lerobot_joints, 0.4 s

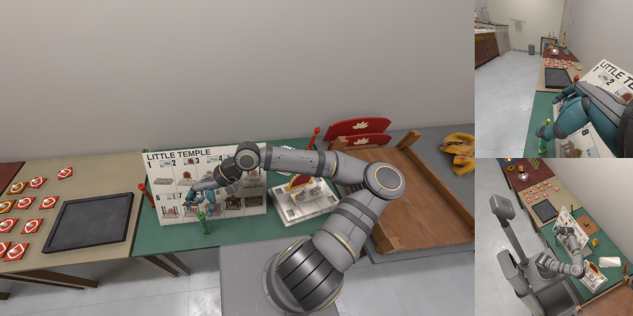R joints 61 80 102 136 -47 49 12, 256 232 189, -53 23 -82, 41 91 -1, 34, tips 13 8 105, 13 71 105, 5 37 62. Torso joints 506. Base. Camera 15 150 712, 62 -7 -78, -12 -99 0
{"j1.pos": 60.8, "j2.pos": 80.0, "j3.pos": 102.2, "j4.pos": 135.6, "j5.pos": -47.1, "j6.pos": 49.0, "j7.pos": 12.4, "grip.pos": 42, "thumb_x.pos": 13.1, "thumb_y.pos": 7.5, "thumb_z.pos": 104.7, "index_x.pos": 13.1, "index_y.pos": 71.0, "index_z.pos": 105.4, "middle_x.pos": 5.4, "middle_y.pos": 36.6, "middle_z.pos": 62.4, "t1.pos": 506.0, "forward.pos": 0.0, "left.pos": 0.0, "turn_left.pos": 0.0}

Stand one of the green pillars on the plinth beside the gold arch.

{"j1.pos": 61.0, "j2.pos": 80.7, "j3.pos": 98.4, "j4.pos": 136.7, "j5.pos": -49.7, "j6.pos": 46.4, "j7.pos": 10.8, "grip.pos": 33, "thumb_x.pos": 13.1, "thumb_y.pos": 11.5, "thumb_z.pos": 104.7, "index_x.pos": 13.1, "index_y.pos": 65.0, "index_z.pos": 105.4, "middle_x.pos": 5.4, "middle_y.pos": 36.6, "middle_z.pos": 61.7, "t1.pos": 506.0, "forward.pos": -0.1, "left.pos": 0.1, "turn_left.pos": 0.0}
